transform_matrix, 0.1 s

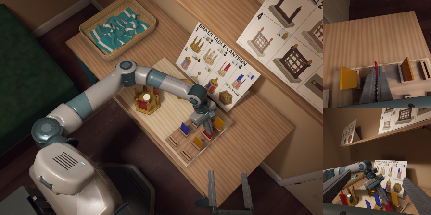R 470 -320 1197, 66 74 -7, 68 -64 -36, 128. L 634 -136 920, 0 -50 -87, -100 -1 0, 3. Base. Camera 212 -248 2166, 25 27 -93, 75 -67 0
right matrix: 0.316 0.677 0.664 0.470 -0.194 -0.639 0.744 -0.320 0.929 -0.364 -0.071 1.197; gripper: 0.128
left matrix: 0.008 -1.000 0.001 0.634 -0.865 -0.008 -0.501 -0.136 0.501 0.003 -0.865 0.920; gripper: 0.003
base: 0.000 0.000 0.000

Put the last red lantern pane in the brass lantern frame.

right matrix: 0.316 0.677 0.664 0.471 -0.193 -0.640 0.744 -0.320 0.929 -0.363 -0.071 1.197
left matrix: 0.008 -1.000 0.004 0.634 -0.865 -0.009 -0.502 -0.136 0.502 0.001 -0.865 0.921; gripper: 0.000
